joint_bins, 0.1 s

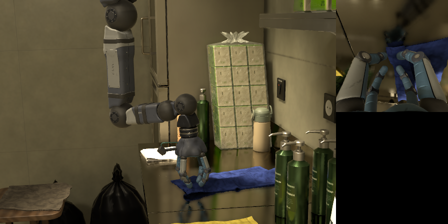R joints 111 -8 118 0 -104 -88, -97 -258 845, -4 -10 -99, 92 -39 0, 35, tips 0 -26 147, 26 0 146, 0 26 147, -26 0 147. Torso joints 449. Base. Camera -1540 -535 1369, 95 24 -20, 24 -97 -3

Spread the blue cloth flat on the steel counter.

120 127 132 130 135 131 60 128 128 128 128 128 128 128 128 128 128 128 128 128 128 128 128
